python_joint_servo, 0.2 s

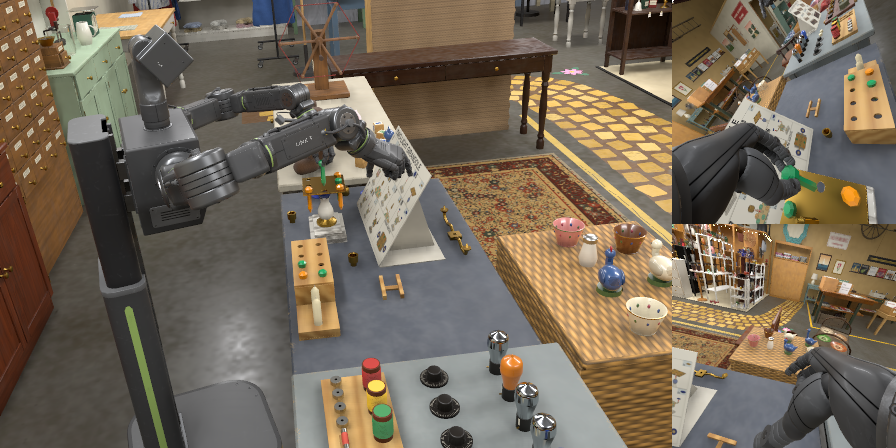R joints 3 112 8 112 99 -49 65, 501 -360 398, 21 44 -87, 90 -44 0, 53, tips 12 -5 104, 12 84 105, 5 37 62, -8 34 55, -18 33 50. L joints 81 53 -73 111 89 -64 -2, 496 121 256, 0 0 -100, -51 86 0, 14, tips 13 -24 105, 20 -50 105, 5 -52 105, -8 -35 47, -18 -35 43. Torso joints 704. Base. Camera -21 -1568 961, 27 84 -46, 94 -34 -7
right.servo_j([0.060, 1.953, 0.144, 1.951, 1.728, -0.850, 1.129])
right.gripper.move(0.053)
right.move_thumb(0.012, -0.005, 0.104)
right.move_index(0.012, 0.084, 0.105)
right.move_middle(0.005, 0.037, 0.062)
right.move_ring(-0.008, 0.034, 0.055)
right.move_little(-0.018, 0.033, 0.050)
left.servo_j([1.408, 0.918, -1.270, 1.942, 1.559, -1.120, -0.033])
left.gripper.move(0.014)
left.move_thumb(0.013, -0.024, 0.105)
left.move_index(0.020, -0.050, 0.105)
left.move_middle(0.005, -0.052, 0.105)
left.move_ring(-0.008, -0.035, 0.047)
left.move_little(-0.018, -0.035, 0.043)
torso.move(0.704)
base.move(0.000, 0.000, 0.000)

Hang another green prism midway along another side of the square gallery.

right.servo_j([0.060, 1.953, 0.145, 1.950, 1.729, -0.850, 1.129])
right.move_index(0.012, 0.083, 0.105)
right.move_middle(0.005, 0.037, 0.061)
right.move_little(-0.018, 0.033, 0.049)
left.servo_j([1.386, 0.922, -1.274, 1.950, 1.548, -1.095, -0.032])
left.gripper.move(0.000)
left.move_thumb(0.014, -0.039, 0.100)
left.move_index(0.019, -0.044, 0.103)
left.move_middle(0.005, -0.044, 0.102)
left.move_little(-0.018, -0.034, 0.044)
